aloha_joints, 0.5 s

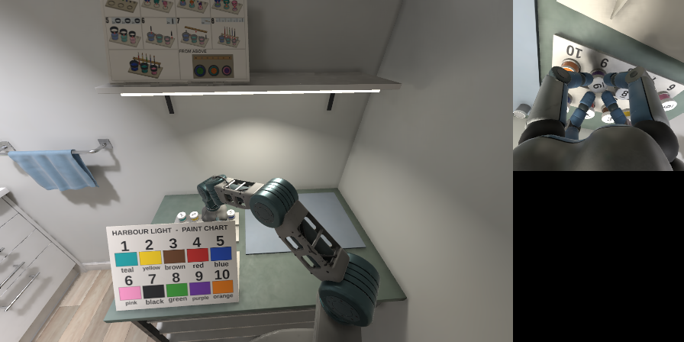R joints 22 -74 49 69 6 55 -22, 554 333 870, 12 5 -99, 36 93 9, 28, tips 0 -26 156, 25 0 156, 0 21 154, -22 0 154. Torso joints 577. Base. Camera 28 162 1565, 81 -1 -59, -2 -100 0
[0.382, -1.287, 0.855, 1.211, 0.106, 0.956, -0.386, 0.17, 0.000, -0.026, 0.156, 0.025, 0.000, 0.156, 0.000, 0.021, 0.154, -0.022, 0.000, 0.154, 0.577, 0.000, 0.000, 0.000]

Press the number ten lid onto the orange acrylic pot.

[0.503, -1.262, 0.760, 1.295, 0.074, 0.986, -0.447, 0.30, 0.000, -0.033, 0.157, 0.033, 0.000, 0.157, 0.000, 0.033, 0.157, -0.034, 0.000, 0.158, 0.577, 0.000, 0.000, 0.000]
